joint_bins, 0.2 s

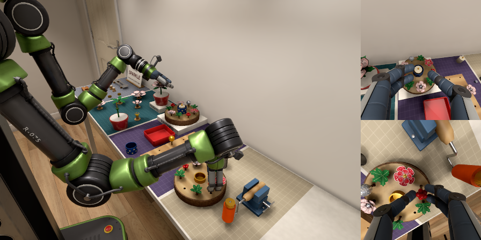R joints 13 16 97 41 -107 107, 559 -264 76, -1 -2 -100, -27 -96 3, 17, tips 0 -18 145, 12 16 147, -12 17 147. L joints 16 2 130 49 -90 78, 576 247 232, 76 4 -64, 6 -100 0, 26, tips 0 22 146, 12 -21 147, -12 -21 146. Torso joints 607. Base. Camera 301 -690 597, 29 81 -50, 94 -34 -1

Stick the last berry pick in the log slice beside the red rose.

128 127 125 127 131 125 4 128 128 128 128 128 128 128 128 128 128 128 128 128 128 128 54 128 128 128 128 128 128 128 128 128 128 128 128 128
